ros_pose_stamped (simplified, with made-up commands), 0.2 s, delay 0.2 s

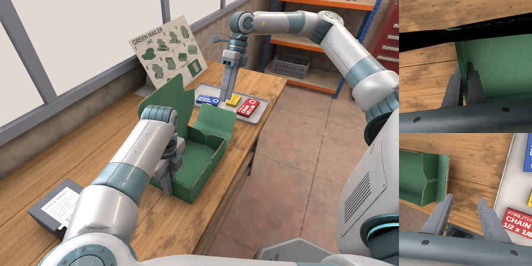R 573 -240 126, -1 40 -92, 1 -92 -40, 50. L 573 148 21, 0 0 -100, 1 -100 0, 8. Base. Camera 294 458 606, 37 -65 -66, -87 -49 0
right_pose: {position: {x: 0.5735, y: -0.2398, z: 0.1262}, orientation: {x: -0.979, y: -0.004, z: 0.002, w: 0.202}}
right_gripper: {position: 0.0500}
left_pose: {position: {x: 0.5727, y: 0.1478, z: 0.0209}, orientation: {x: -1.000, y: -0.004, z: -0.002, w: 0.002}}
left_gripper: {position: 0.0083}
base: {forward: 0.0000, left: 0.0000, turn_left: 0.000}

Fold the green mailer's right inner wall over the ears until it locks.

right_pose: {position: {x: 0.5739, y: -0.2420, z: 0.0869}, orientation: {x: -0.971, y: -0.003, z: 0.002, w: 0.240}}
left_pose: {position: {x: 0.5729, y: 0.1474, z: 0.0160}, orientation: {x: -1.000, y: -0.003, z: 0.003, w: 0.001}}
left_gripper: {position: 0.0000}
base: {forward: -0.0001, left: 0.0000, turn_left: 0.000}
